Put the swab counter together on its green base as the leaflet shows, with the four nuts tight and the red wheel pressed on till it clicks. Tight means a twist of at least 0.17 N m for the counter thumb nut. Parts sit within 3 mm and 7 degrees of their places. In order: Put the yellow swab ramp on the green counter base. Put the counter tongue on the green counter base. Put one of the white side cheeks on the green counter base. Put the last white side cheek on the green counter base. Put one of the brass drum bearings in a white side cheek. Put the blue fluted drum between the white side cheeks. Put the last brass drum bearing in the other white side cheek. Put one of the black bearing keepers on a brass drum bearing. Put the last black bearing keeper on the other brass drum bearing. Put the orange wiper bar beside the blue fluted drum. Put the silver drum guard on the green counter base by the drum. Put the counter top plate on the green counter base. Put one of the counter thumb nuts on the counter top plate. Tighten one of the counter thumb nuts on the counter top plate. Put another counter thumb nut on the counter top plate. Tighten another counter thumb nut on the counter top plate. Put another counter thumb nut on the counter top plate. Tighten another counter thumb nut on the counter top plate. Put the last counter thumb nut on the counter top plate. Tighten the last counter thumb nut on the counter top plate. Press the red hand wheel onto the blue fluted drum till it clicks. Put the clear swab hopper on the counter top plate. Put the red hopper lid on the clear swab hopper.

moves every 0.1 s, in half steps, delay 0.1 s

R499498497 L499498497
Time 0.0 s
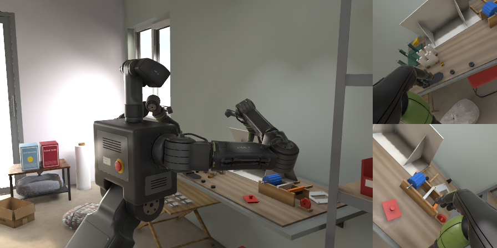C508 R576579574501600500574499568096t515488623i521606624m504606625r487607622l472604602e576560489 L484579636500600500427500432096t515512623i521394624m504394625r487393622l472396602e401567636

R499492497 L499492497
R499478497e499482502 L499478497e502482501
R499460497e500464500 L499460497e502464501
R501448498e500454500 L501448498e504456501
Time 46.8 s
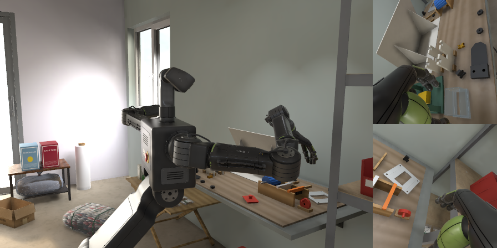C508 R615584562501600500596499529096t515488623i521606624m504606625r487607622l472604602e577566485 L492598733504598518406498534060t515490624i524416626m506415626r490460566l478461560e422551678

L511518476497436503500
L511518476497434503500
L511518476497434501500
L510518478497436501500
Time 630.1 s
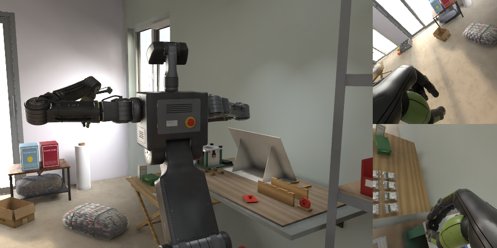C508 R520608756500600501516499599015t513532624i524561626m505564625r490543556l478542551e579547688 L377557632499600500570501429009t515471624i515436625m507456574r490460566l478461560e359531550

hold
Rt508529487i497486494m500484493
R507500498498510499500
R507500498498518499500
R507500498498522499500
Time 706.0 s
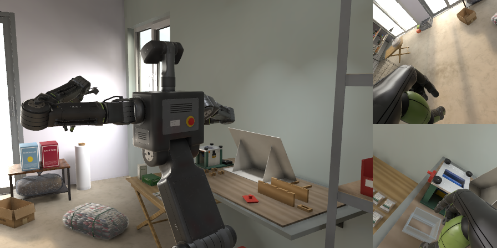C508 R500608731487598518581500559040t515509625i515585625m506544574r490540566l478540559e559553700 L368557599499600500587501451009t515471624i515436625m507456574r490460566l478461560e373531515

hold
R500500500
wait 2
R503498499
R503498499500502500500
Rt499498500i501503501m500500504
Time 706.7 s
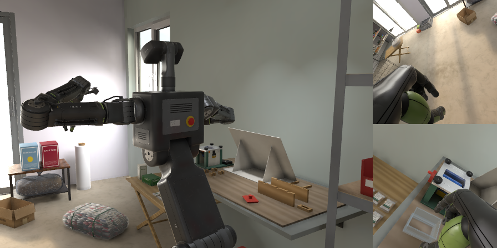C508 R500609732487598518581500559040t515509625i515585625m506544574r490540566l478540559e559553700 L368557599499600500587501451009t515471624i515436625m507456574r490460566l478461560e373531515

R501498498t499492500i503509501m499503520
Rt500485500i505516500m499524542
Rt500482498i506516498m500547544
Rt500486498i506511498m501558530
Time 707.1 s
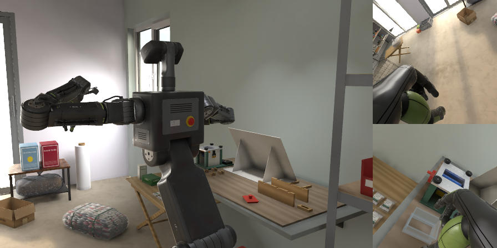C508 R500609731488598518581500558062t515498625i519597626m505554606r490540566l478540559e559553700 L368557599499600500587501451009t515471624i515436625m507456574r490460566l478461560e373531515

Ri504506499m501537510
Rm501521501
hold
Rt500504501i500494501m500495500
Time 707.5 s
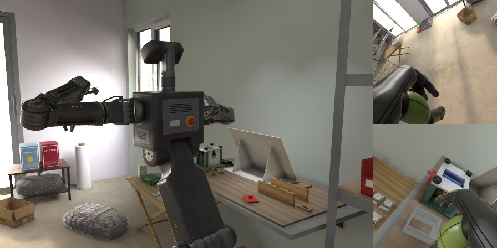C508 R500609731488598518581500558096t515488623i524606624m506603625r490540566l478540559e559553700 L368557599499600500587501451009t515471624i515436625m507456574r490460566l478461560e373531515

Rt500511501i500485501m500488500
Rt500515501i500486501
Rt500505501i500499500m500501500
Rt500507501i500499500m500497500r500500499l501500499
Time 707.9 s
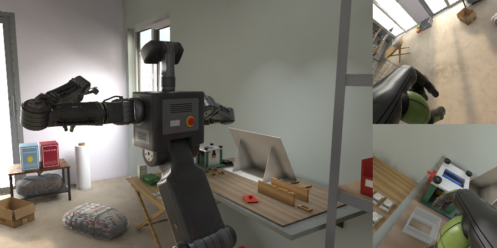C508 R500609731488598518581500558078t515500624i523592626m506594625r490540566l478540559e559553700 L368557599499600500587501451009t515471624i515436625m507456574r490460566l478461560e373531515

Rt500501500m500499500r500499500l500499500
Rt500507500i500495500m500495500r500500499
Rt500509500i500495500m500495500r500500497l500500498
Rt501511500i500495500m500495499l501501497
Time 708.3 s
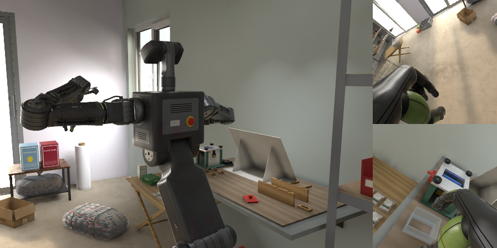C508 R500609731487598518581500558073t515504625i523591626m506592626r490540565l478539559e559553700 L368557599499600500587501451009t515471624i515436625m507456574r490460566l478461560e373531515

Rt500498500i501500500m500499500r500500501l501500501
Rt500495499i500501500m501500500r500500502l500500502
Rm500501500
Rr500500501
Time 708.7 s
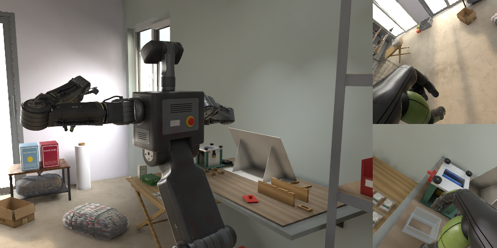C508 R500609731487598518581500558068t515506625i524589626m507589625r490540565l479539559e559553700 L368557599499600500587501451009t515471624i515436625m507456574r490460566l478461560e373531515

Rt500499500
R503500499
R507510505500498500500
R513524511
R519538518498498499500
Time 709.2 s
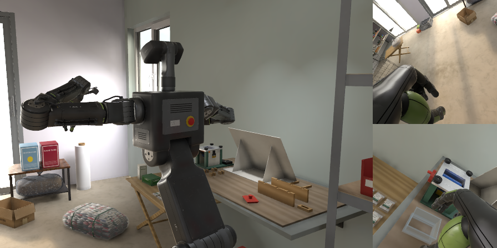C508 R500610732487598518581500559070t515504624i523589626m506590625r490540566l478539559e559553700 L368557599499600500587501451009t515471624i515436625m507456574r490460566l478461560e373531515

R524546521
R520548516
R512548509
R506544502
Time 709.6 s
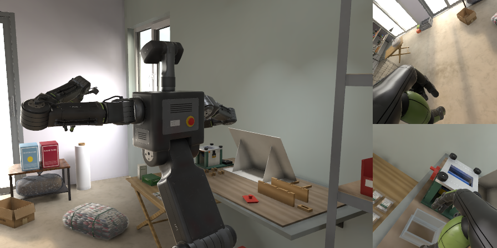C508 R504619736488598517580500559070t515504624i523589626m506590625r490540566l478539559e561554699 L368557599499600500587501451009t515471624i515436625m507456574r490460566l478461560e373531515

R503536499500498500500
R501528498
R499518497
R501510498
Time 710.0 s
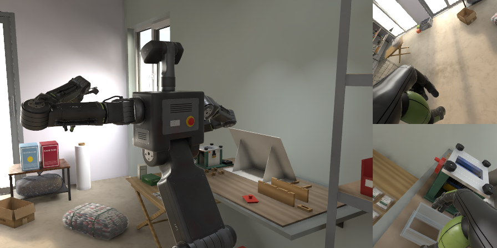C508 R505628736488598516580500560070t515504624i523589626m506590625r490540566l478539559e560557698 L368557599499600500587501451009t515471624i515436625m507456574r490460566l478461560e373531515

hold
hold
Rt500505500i500496500m500495500
hold
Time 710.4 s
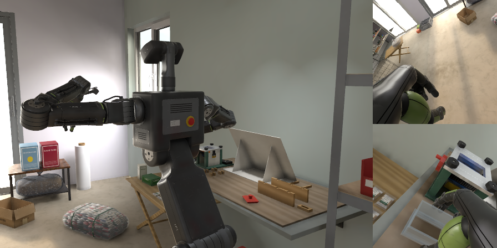C508 R505629736488598516580500560070t515504624i523589626m506590625r490540566l478539559e560558698 L368557599499600500587501451009t515471624i515436625m507456574r490460566l478461560e373531515

Ri500496500m500495500
Rt500504500i500496500m500495500
Rt500504500i500496500m500495500
Rt500504500i500496500m500495500
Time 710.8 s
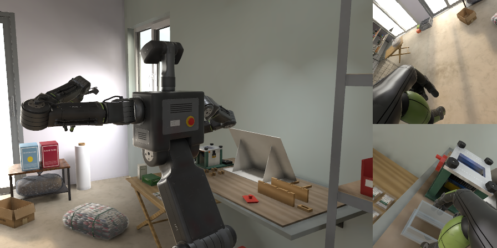C508 R505629736488598516580500560058t515510624i523584626m506583625r490540566l478539559e560558698 L368557599499600500587501451009t515471624i515436625m507456574r490460566l478461560e373531515

Rt500504500i500495500m500495500
Rt500499500i500495500m500501500
Ri500499500m500501500
Rt500505500m500498500
Rt501511499i500498499m500495499r500501498l501500498
Rt501514499i500495499m500494499r500500497
Rt501512499l501500497
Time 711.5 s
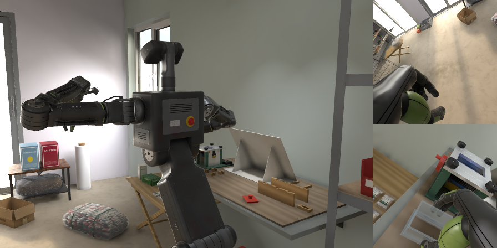C508 R505629736488598516580500560053t515513624i524580625m506580625r490540565l479539558e560558698 L368557599499600500587501451009t515471624i515436625m507456574r490460566l478461560e373531515

Rt500512499i499493500m500493499r500500497
Rr500500497l501500498
Rr500500497l500500498
Ri500494499r500500497l500500498
hold
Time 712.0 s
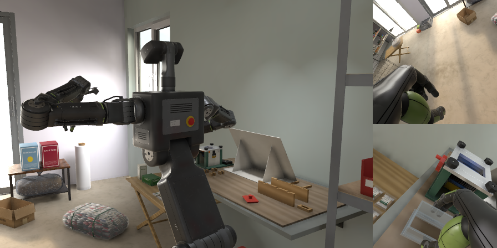C508 R505629736488598516580500560052t515513624i523580626m506579625r490540561l479539555e560558698 L368557599499600500587501451009t515471624i515436625m507456574r490460566l478461560e373531515

Rr500501497l500501498
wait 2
Rt501512499r499501499l500501498
hold
R501486498
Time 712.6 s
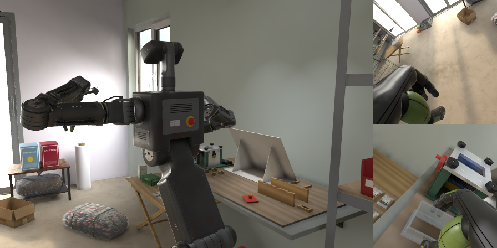C508 R505629736488598516580500560052t515513624i524579625m506579625r490541557l479541552e560558698 L368557599499600500587501451009t515471624i515436625m507456574r490460566l478461560e373531515

R501468498r500501499l500501499
R502442501
R504416499
R508394501
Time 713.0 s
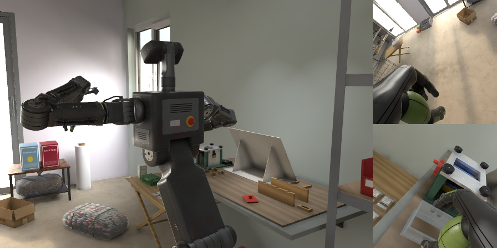C508 R505623736488598516580500560052t515513625i524579625m506579625r490542556l478542551e561556698 L368557599499600500587501451009t515471624i515436625m507456574r490460566l478461560e373531515

R514380503
R530378511
R555390524
R581418540500502500500
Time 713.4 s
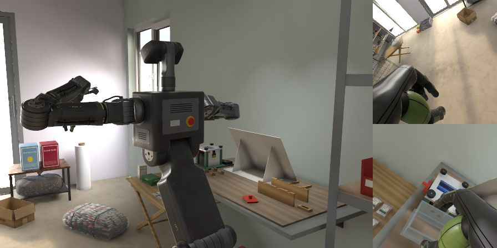C508 R508599737488598516580500560052t515513625i524579625m506579625r490542556l478542551e567545697 L368557599499600500587501451009t515471624i515436625m507456574r490460566l478461560e373531515

R601454551500506500500
R606490555500506500500
R599518550502506501500
R579530541
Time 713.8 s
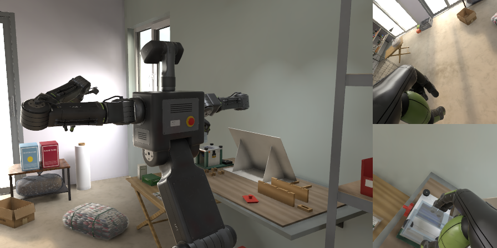C508 R528589747488598516582500558052t515513625i524579625m506579625r490542556l478542551e578531688 L368557599499600500587501451009t515471624i515436625m507456574r490460566l478461560e373531515

R551530525
R526520511
hold
hold
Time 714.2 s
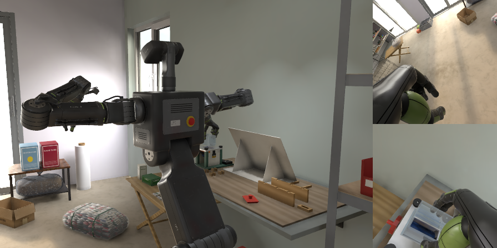C508 R540594753488598517583501556052t515513625i524579625m506579625r490542556l478542551e581526684 L368557599499600500587501451009t515471624i515436625m507456574r490460566l478461560e373531515

R501498498
hold
hold
R500506500497502501500
R501512498496502501500
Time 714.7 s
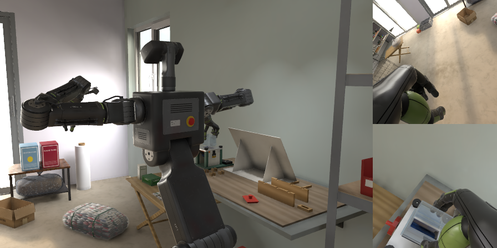C508 R540595753488598517583500556052t515513625i524579625m506579625r490542556l478542551e581526684 L368557599499600500587501451009t515471624i515436625m507456574r490460566l478461560e373531515

R501510498
hold
hold
hold
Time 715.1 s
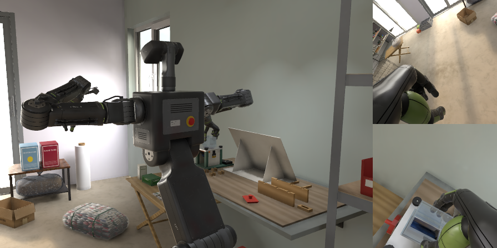C508 R541597753488598515583502556052t515513625i524579625m506579625r490542556l478542551e581527685 L368557599499600500587501451009t515471624i515436625m507456574r490460566l478461560e373531515

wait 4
R497500497
R496504499
R496506499
R496504499
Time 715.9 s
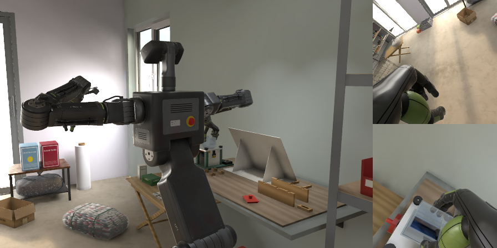C508 R540598753488598515583502556052t515513625i524579625m506579625r490542556l478542551e580528685 L368557599499600500587501451009t515471624i515436625m507456574r490460566l478461560e373531515

R499500497
R501498496
hold
R501498498
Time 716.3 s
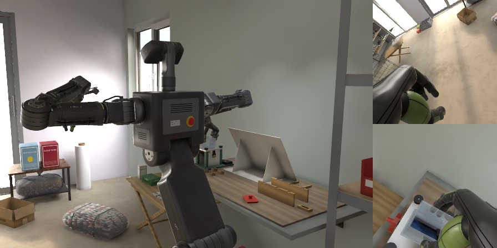C508 R540598753488598515583502556052t515513625i524579625m506579625r490542556l478542551e580528685 L368557599499600500587501451009t515471624i515436625m507456574r490460566l478461560e373531515

hold
R502500501
hold
R498498499
R496498499
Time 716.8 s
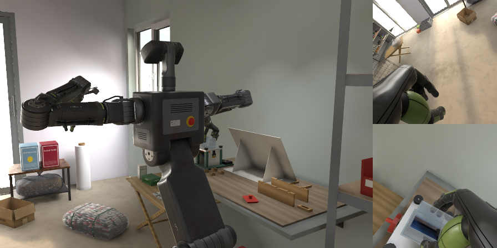C508 R540599753488598515583502556052t515513625i524579625m506579625r490542556l478542551e580528685 L368557599499600500587501451009t515471624i515436625m507456574r490460566l478461560e373531515

hold
R497498497
R499498496
hold
R501500496
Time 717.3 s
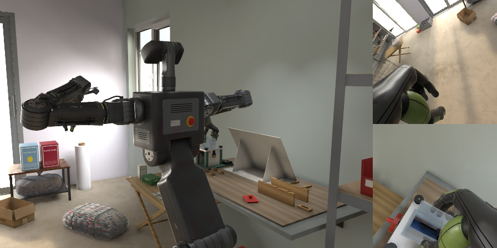C508 R540599753488598515583501556052t515513625i524579625m506579625r490542556l478542551e580528686 L368557599499600500587501451009t515471624i515436625m507456574r490460566l478461560e373531515

hold
R501498498
R500498500
hold
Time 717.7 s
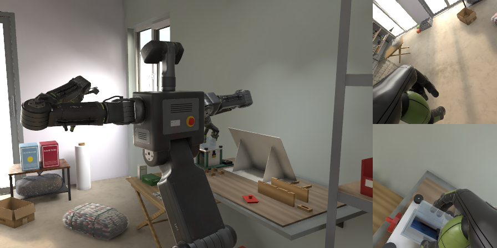C508 R540599753488598515583501556052t515513625i524579625m506579625r490542556l478542551e580528685 L368557599499600500587501451009t515471624i515436625m507456574r490460566l478461560e373531515

R498498499
R499500497
hold
R499502497
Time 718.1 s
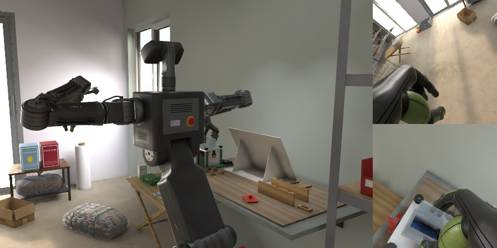C508 R540600753488598515583501556052t515513625i524579625m506579625r490542556l478542551e580528686 L368557599499600500587501451009t515471624i515436625m507456574r490460566l478461560e373531515

R499502497
R499502497
R499502497t502512499i499494500r500501500
hold
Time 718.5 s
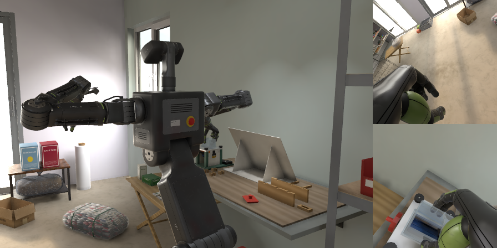C508 R540600753488598516583501556052t515513625i524580625m506579625r490542556l478542551e580529686 L368557599499600500587501451009t515471624i515436625m507456574r490460566l478461560e373531515

R499500497498500499500
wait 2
Rt501509499i499496500m500495499
Rt500502500i500499500m500499500
Rt500499500i500501500m500501500
Rt500496500i500503500m500503500
R500500500t500495500i500505500m500505500
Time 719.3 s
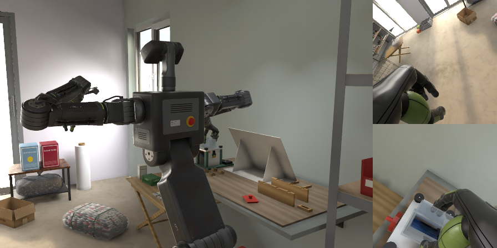C508 R540600753489598515583501556054t515512625i524581626m507581625r490543556l478542551e580529686 L368557599499600500587501451009t515471624i515436625m507456574r490460566l478461560e373531515

Rt500495500i500506500m500506500r500500503l500499501
Ri500504500m500504500r500499504l501498505
Rt500499500i500501500r500498507l500498504
R501494498l501498506
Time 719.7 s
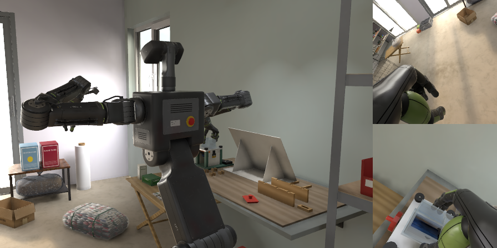C508 R540601753488598515583502556065t515507625i524587626m507587625r490543558l478541552e580529686 L368557599499600500587501451009t515471624i515436625m507456574r490460566l478461560e373531515

R501484498r500500503
R501472498r500500502l501500504
R500456500r500500502l500500502
R500448500
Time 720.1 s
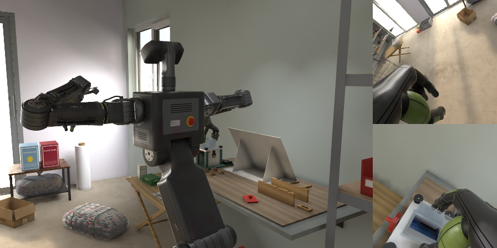C508 R540598753488598515583502556065t515507625i524586626m507587625r490541564l479539558e580528685 L368557599499600500587501451009t515471624i515436625m507456574r490460566l478461560e373531515

R499454497500498500500r500499501l500500501
R499466497r500499501e504500495
R501482498
R500494500
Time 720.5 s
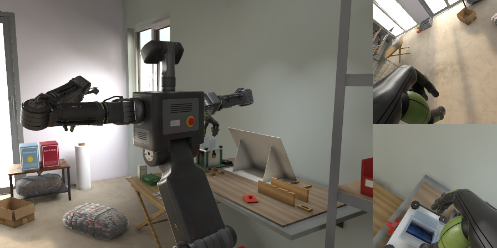C508 R540589753488598515583501556065t515507625i524586626m507587625r490540565l478539559e581526684 L368557599499600500587501451009t515471624i515436625m507456574r490460566l478461560e373531515

hold
hold
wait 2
B502504498
B507514493
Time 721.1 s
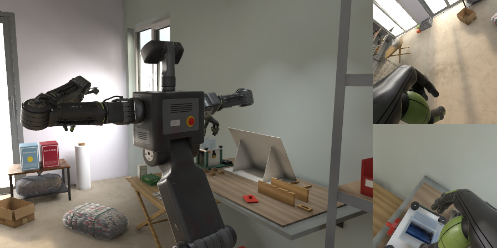C508 R540589753488598515583502556065t515507625i524586626m507587625r490540566l479539560e582527684 L368557599499600500587501451009t515471624i515436625m507456574r490460566l478461560e373531515

B514527485
B520539479
B525548475
B527552473
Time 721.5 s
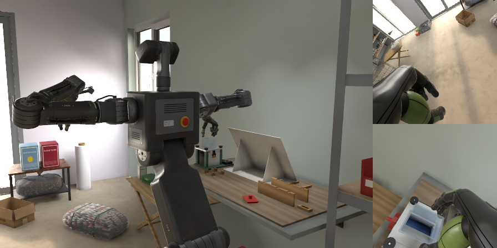C508 R536589748488598515585502553065t515507625i524586626m507587625r490540566l479539560e574527677 L359556601498600500585501447009t515471624i515436625m507456574r490460566l478461560e360531516

B527551473
B524546475
B520538480
B513527486
